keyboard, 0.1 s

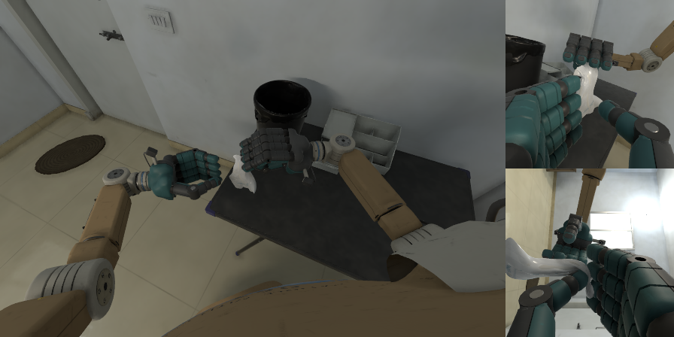R -7 500 402, -99 0 -11, 0 -100 1, 0, tips 0 -15 179, 43 6 185, 14 6 185, -14 6 185, -43 6 185. L -123 553 372, 99 0 10, 10 -24 -97, 25, tips 0 27 180, 43 -24 184, 14 -24 184, -14 -24 184, -43 -24 184. Camera 1488, 0 81 59, 100 0 0

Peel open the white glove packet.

-
